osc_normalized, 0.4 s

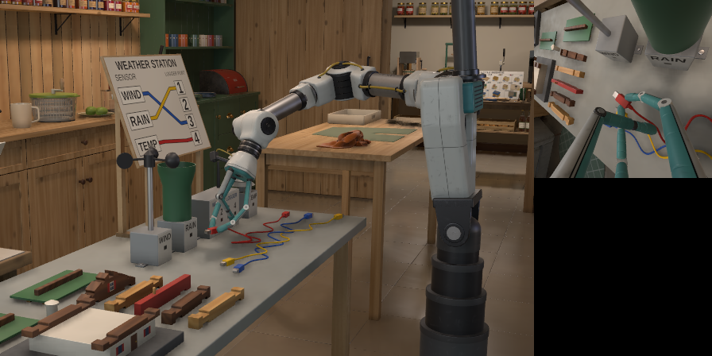R 580 142 845, 16 55 -82, -22 -79 -57, 40, tips 0 53 154, 13 4 201, -12 3 201. Base. Camera -299 1773 1305, 41 -90 -18, -91 -41 1

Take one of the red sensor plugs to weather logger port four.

[0.061, -0.575, -0.004, -0.017, -0.004, -0.550, 0.71, 0.000, 0.000, 0.000, 0.000, 0.000, 0.000, 0.000, 0.000, 0.000, 0.000, 0.000, 0.000]
